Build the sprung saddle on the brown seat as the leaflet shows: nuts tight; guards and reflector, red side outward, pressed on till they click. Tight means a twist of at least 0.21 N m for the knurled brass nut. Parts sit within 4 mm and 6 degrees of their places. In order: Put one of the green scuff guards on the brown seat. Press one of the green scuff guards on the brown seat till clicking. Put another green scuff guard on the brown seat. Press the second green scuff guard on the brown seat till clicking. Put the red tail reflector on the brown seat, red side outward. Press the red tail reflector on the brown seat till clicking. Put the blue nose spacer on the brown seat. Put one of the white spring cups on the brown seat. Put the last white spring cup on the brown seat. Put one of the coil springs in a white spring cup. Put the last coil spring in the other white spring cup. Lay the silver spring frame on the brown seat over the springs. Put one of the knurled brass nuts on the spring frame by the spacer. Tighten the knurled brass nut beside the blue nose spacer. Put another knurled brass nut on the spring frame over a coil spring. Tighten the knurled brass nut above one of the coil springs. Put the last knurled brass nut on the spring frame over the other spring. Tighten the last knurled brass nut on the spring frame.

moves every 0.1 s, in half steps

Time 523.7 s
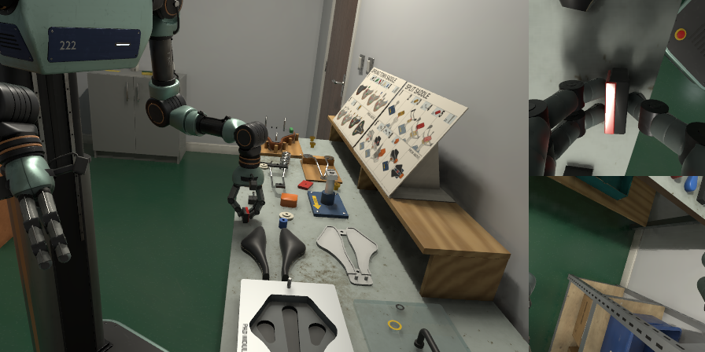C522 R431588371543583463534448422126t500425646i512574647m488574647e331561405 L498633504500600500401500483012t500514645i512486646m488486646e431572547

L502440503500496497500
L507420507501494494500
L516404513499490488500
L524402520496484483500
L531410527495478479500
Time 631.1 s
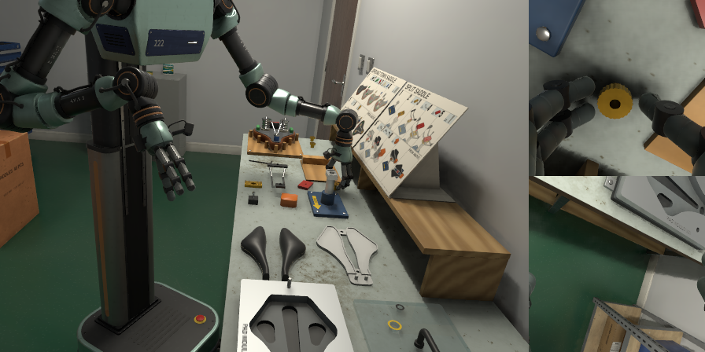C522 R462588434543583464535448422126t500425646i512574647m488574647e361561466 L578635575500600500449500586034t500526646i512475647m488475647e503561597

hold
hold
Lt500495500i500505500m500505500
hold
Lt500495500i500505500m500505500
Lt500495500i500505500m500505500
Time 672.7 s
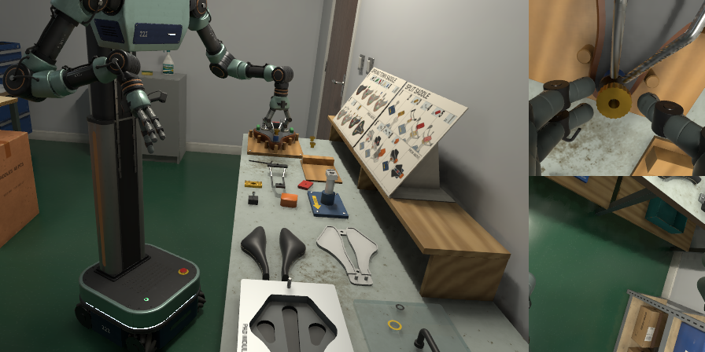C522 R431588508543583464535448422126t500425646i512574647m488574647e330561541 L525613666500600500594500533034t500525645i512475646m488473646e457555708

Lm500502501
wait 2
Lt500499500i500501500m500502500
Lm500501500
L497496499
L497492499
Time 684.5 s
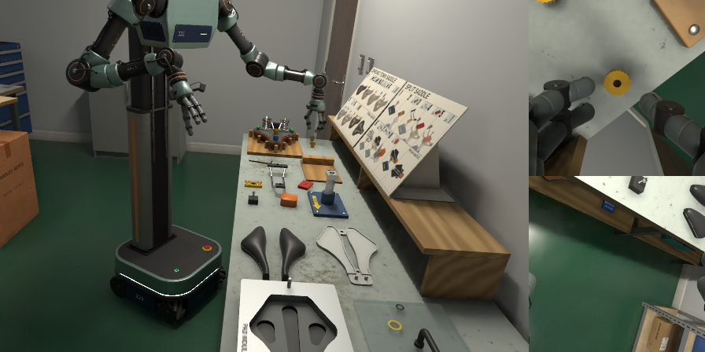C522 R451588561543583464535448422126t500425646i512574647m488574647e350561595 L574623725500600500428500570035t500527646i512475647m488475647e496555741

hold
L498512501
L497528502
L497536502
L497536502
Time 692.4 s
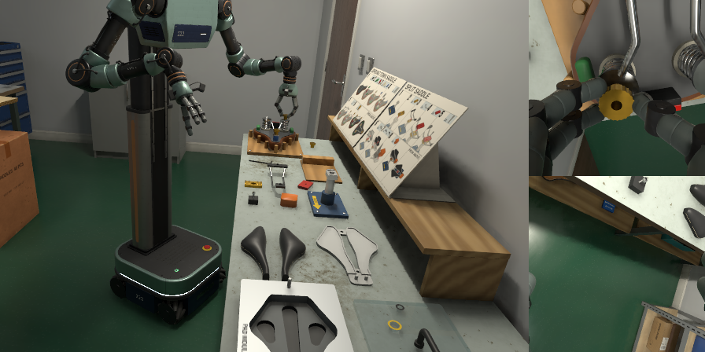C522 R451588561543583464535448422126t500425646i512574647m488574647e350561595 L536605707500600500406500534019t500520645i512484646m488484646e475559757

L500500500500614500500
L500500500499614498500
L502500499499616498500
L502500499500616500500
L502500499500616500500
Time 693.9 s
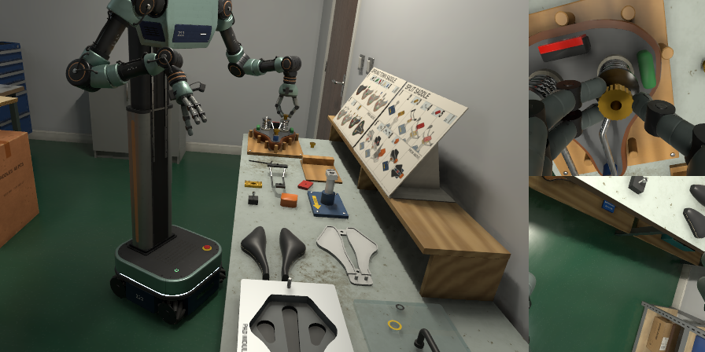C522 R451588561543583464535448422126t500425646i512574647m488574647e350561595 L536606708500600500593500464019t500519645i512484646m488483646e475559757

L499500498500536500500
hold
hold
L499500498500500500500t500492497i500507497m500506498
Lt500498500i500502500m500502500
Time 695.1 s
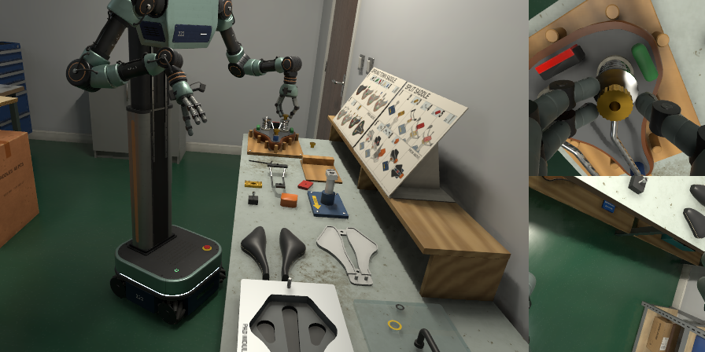C522 R451588561543583464535448422126t500425646i512574647m488574647e350561595 L536606708500600500586500450029t500524645i512478647m488478647e475559757

L497492499
L498490501500486500500
L498492501500444500500
L498496501500404500500
L498498501500386500500
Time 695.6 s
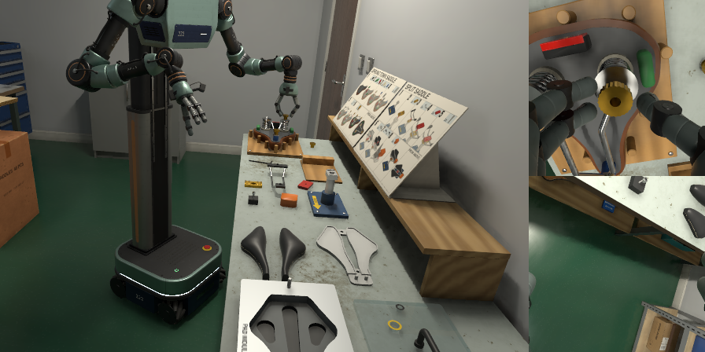C522 R451588561543583464535448422126t500425646i512574647m488574647e350561595 L536605707500600500599500486031t500525645i512477647m488477647e475559757

L498498501500386500500
L497498499500384500500
L497498499500382500500
L498498501500382500500
L498498501500384500500
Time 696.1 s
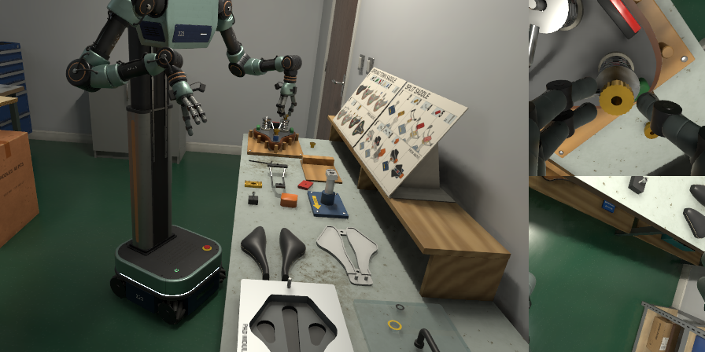C522 R451588561543583464535448422126t500425646i512574647m488574647e350561595 L536604707500600500561500579031t500525645i512477647m488477647e475559757

L498498501500384500500
L497498499500382500500
L497498499500382500500
L498498501500382500500
L498498501500386500500
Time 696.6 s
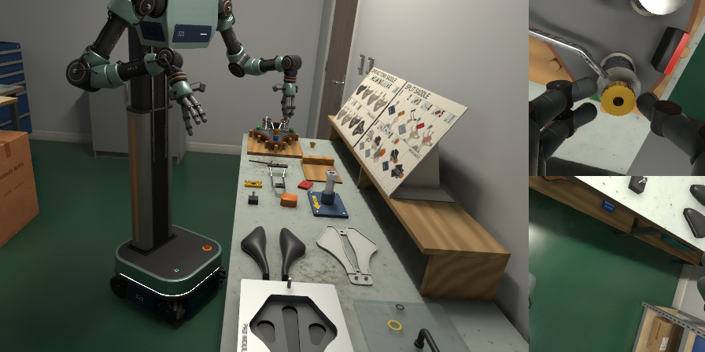C522 R451588561543583464535448422126t500425646i512574647m488574647e350561595 L536604707500600500460500591031t500525645i512477647m488477647e475559757

L498498501500384500500
L497498499500382500500
L498498501500384500500
L498498501499384498500
L498498501499384498500
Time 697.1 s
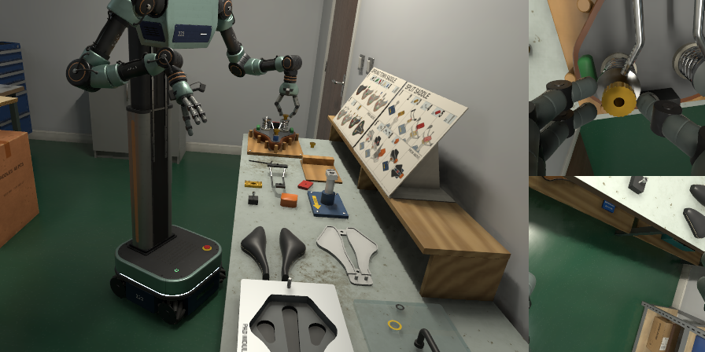C522 R451588561543583464535448422126t500425646i512574647m488574647e350561595 L536604707500600500400500509031t500525645i512477647m488477647e475559757

L497498499500384500500
L497498499500386500500
L498500501500382500500
L498498501500384500500
L498498501500384500500
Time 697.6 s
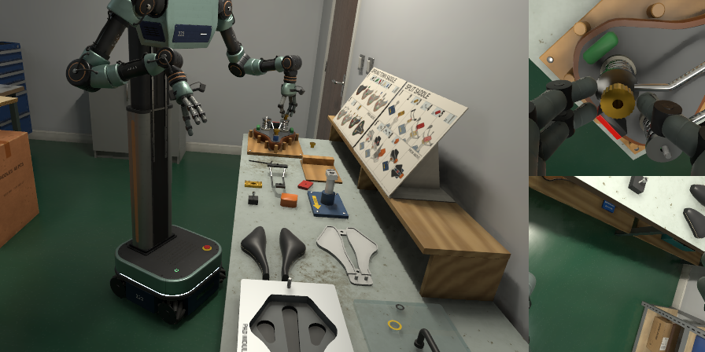C522 R451588561543583464535448422126t500425646i512574647m488574647e350561595 L536605708500600500444500417031t500525645i512477647m488477647e475559757

L497498499500386500500
L497498499500382500500
L498498501500382500500
L498498501499390498500
L498498501499428498500
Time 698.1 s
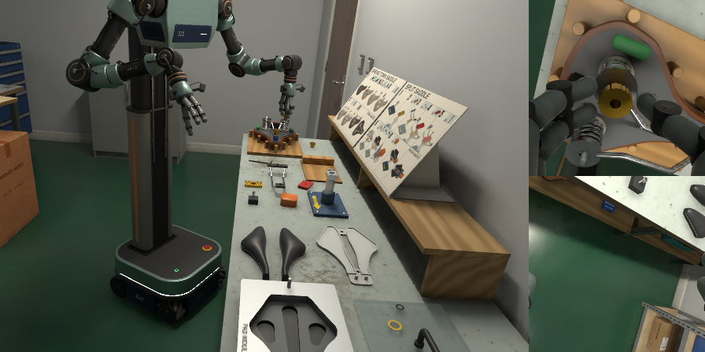C522 R451588561543583464535448422126t500425646i512574647m488574647e350561595 L536605707500600500544500410031t500525645i512477647m488477647e475559757

L497498499500470500500
hold
hold
L498502501t500497500i500504500m500504500
L498504501t500495500i500506500m500505500
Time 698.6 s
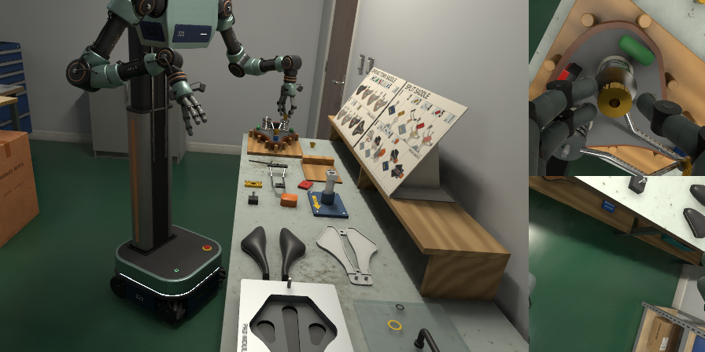C522 R451588561543583464535448422126t500425646i512574647m488574647e350561595 L536605707500600500555500417030t500524645i512477647m488477647e475559757

L497504502i500506500m500505500
Lt500495500i500506500m500506500
Lt500500501i500506500m500506500
L498498501500508500500t500498499i500502499m500502499
L498500501500546500500t500492497i500505498m500505498
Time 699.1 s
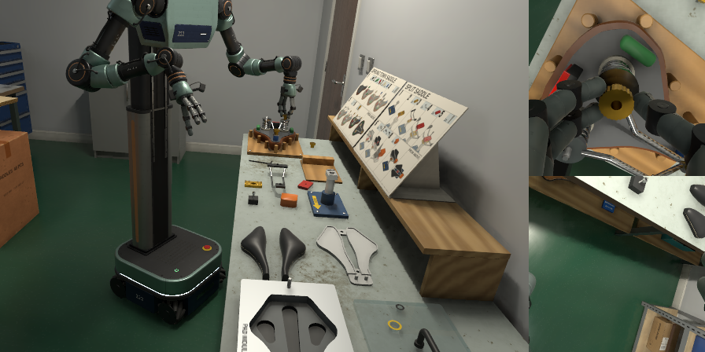C522 R451588561543583464535448422126t500425646i512574647m488574647e350561595 L536605708500600500553500415021t500521646i512483648m488483647e475559757

L499500498500590500500t500487495i500509496m500508497
L499498498500612500500t500486495i500510496m500509497
L498498501500616500500t500486495i500510496m500510496
L498498501499616498500t500487495
L498498501499616498500
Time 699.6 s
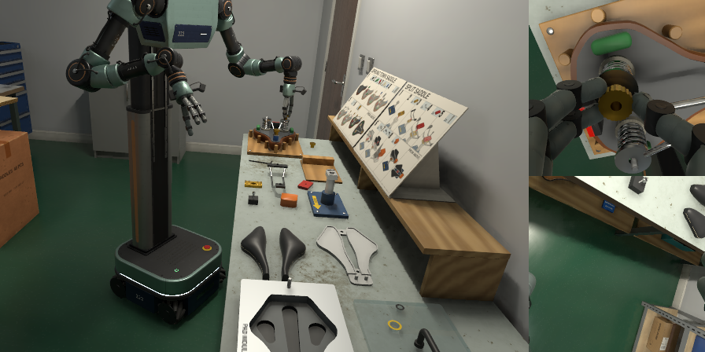C522 R451588561543583464535448422126t500425646i512574647m488574647e350561595 L536606707500600500462500408019t500519645i512484646m488483646e475559757

L498498501500614500500m500509497
L498498501500614500500
L501498502500618500500
L501498502500616500500
L501498502501614497500
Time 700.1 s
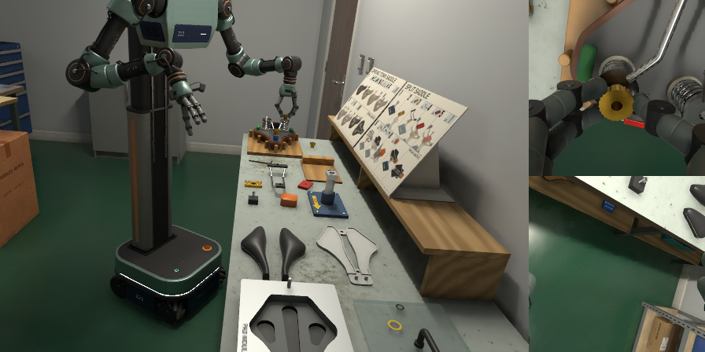C522 R451588561543583464535448422126t500425646i512574647m488574647e350561595 L536606707499600500401499488019t500520645i512484646m488484646e475559757

L501498502499616498500
L501498502500616500500
L501498502500616500500
L501498502499616498500
L500498500499618498500
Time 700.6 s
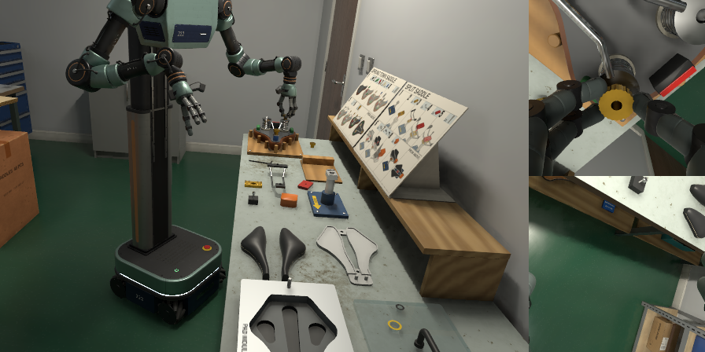C522 R451588561543583464535448422126t500425646i512574647m488574647e350561595 L535606708500600499442500581019t500520645i512484646m488484646e475559757

L502498499502616499500
L502498499502618499500
L502498499500616500500
L502498499499618498500
L502498499499616498500
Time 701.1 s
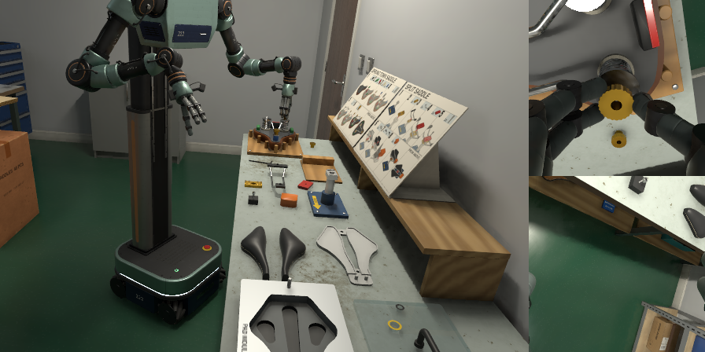C522 R451588561543583464535448422126t500425646i512574647m488574647e350561595 L536606708500600500543500590019t500520645i512484646m488484646e474559757

L502498499500616500500
L502498499500618500500
L499498498500616500500
L499498498499616498500
L499498498499616498500
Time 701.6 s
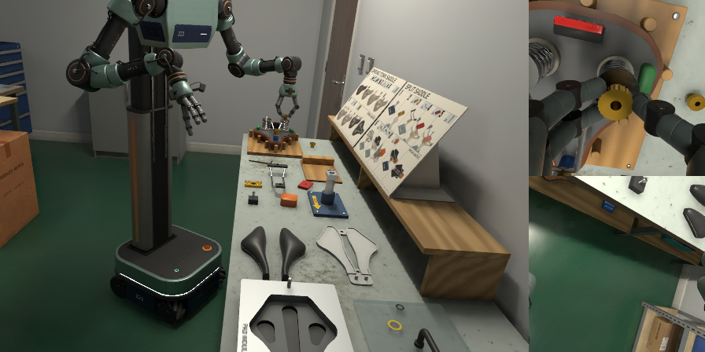C522 R451588561543583464535448422126t500425646i512574647m488574647e350561595 L536606708500600500600500505019t500519645i512484646m488483646e475559757

L499498498500614500500
L499498498500580500500
L499498498500536500500
hold
hold
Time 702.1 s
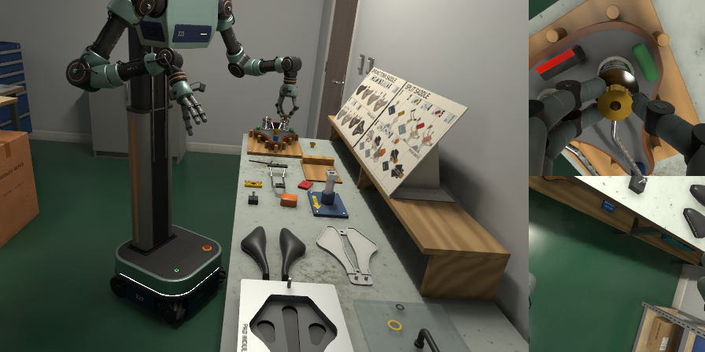C522 R451588561543583464535448422126t500425646i512574647m488574647e350561595 L536606708500600500586500449019t500519645i512484646m488483646e475559757

Lt500488496i500509497m500509497
Lt500495498i500504499m500504499
Lt500501500i500499500m500499500
Lt500502500i500498500m500498500
Lt500503500i500498500m500497500
Lt500504500i500497500m500497500
Lt500502500
hold
Li500497500m500498500
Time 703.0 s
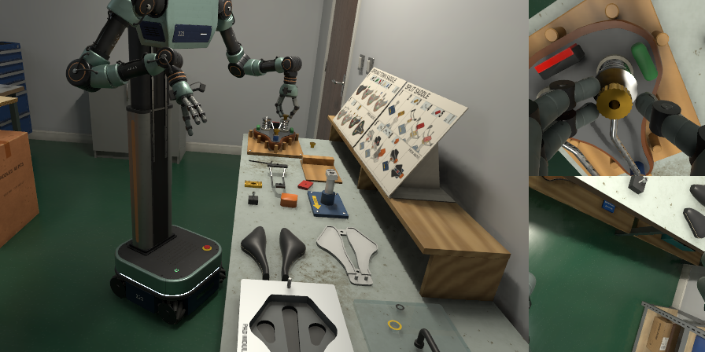C522 R451588561543583464535448422126t500425646i512574647m488574647e350561595 L536606707500600500586500449028t500524645i512479647m488478647e475559757

L497494502t500501500
L497490502500498500500
L498492501500466500500
L498496501500420500500
L498498501500392500500
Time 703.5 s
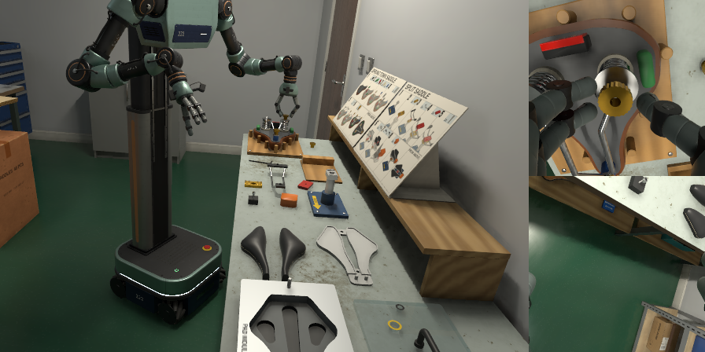C522 R451588561543583464535448422126t500425646i512574647m488574647e350561595 L536605708500600500599500485031t500524645i512476647m488477647e475559757

L498498501500386500500
L497498499500384500500
L497498499500386500500
L498498501500384500500
L498498501500384500500
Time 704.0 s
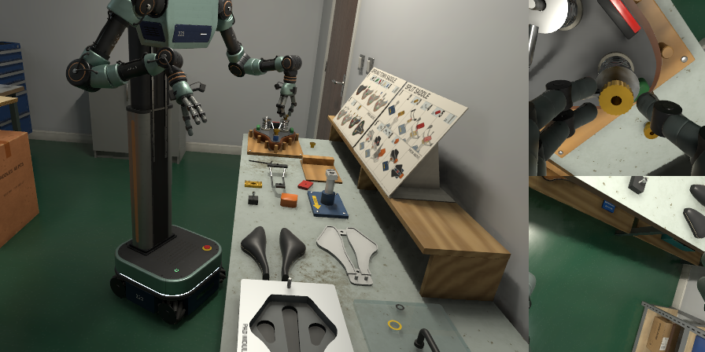C522 R451588561543583464535448422126t500425646i512574647m488574647e350561595 L536605708500600500561500579031t500524645i512476647m488477647e475559757

L498498501500384500500
L497498499500384500500
L497498499500384500500
L498498501500384500500
L498498501500384500500
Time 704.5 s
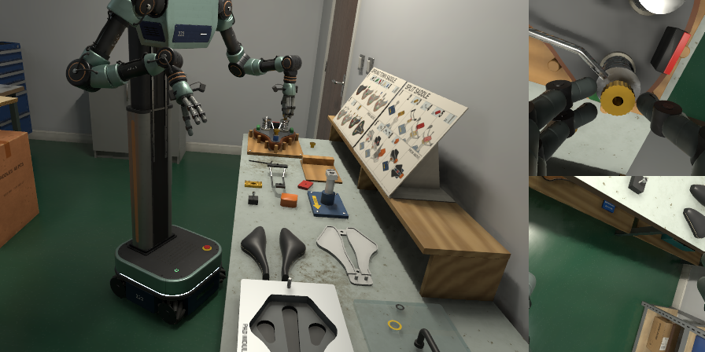C522 R451588561543583464535448422126t500425646i512574647m488574647e350561595 L536605708500600500460500592031t500524645i512476647m488477647e475559757

L498498501500384500500
L497498499500384500500
L498498501500384500500
L498498501499384498500
L498498501499384498500
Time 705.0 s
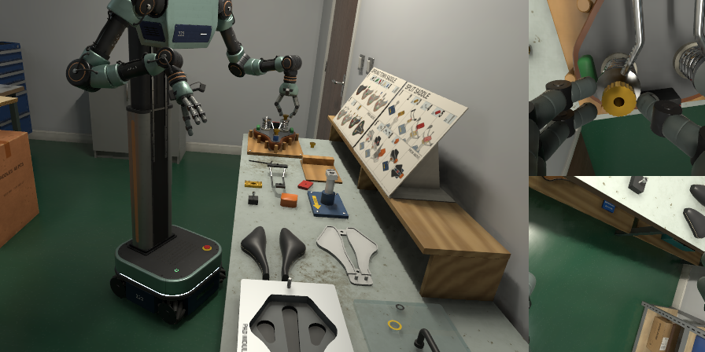C522 R451588561543583464535448422126t500425646i512574647m488574647e350561595 L536605708500600500400500510031t500525645i512476647m488477647e475559757

L497498499500382500500
L497498499500382500500
L498498501500382500500
L498498501500384500500
L498498501500384500500
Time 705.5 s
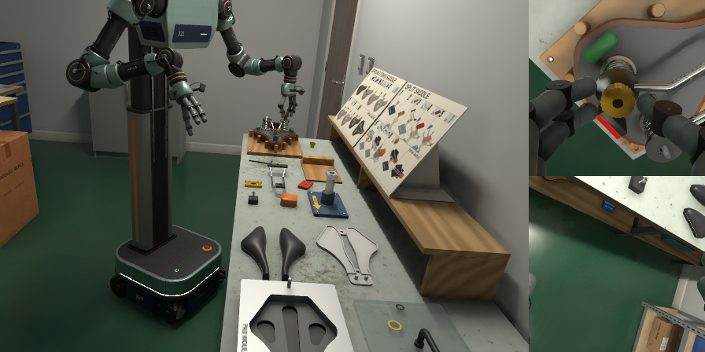C522 R451588561543583464535448422126t500425646i512574647m488574647e350561595 L536605707500600500444500417031t500525645i512476647m488477647e475559757

L497498499499386498500
L497498499499386498500
L498498501500384500500
L498498501500382500500
L498498501500404500500
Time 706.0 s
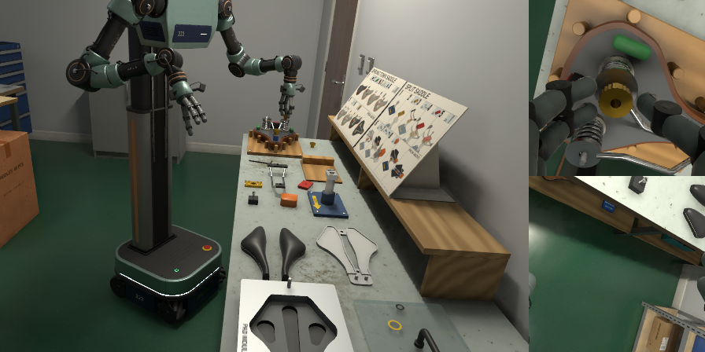C522 R451588561543583464535448422126t500425646i512574647m488574647e350561595 L536605707500600500545500411031t500525645i512476647m488477647e475559757

L497498499500450500500
L498498501500486500500
hold
hold
L497502499t500496501i500506500m500506500
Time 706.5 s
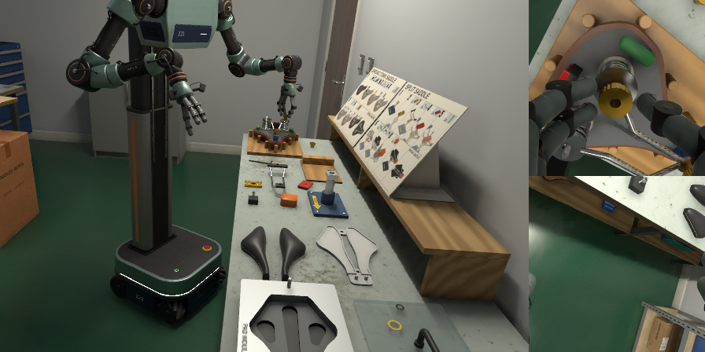C522 R451588561543583464535448422126t500425646i512574647m488574647e350561595 L536605708500600500556500417031t500525645i512476647m488477647e475559757

L497506499
L497506499t500495500i500506500m500506500
Lt500494500i500506500m500506500
Lt500498500i500503500m500501500
L498498501500508500500t500494498i500504498m500505498
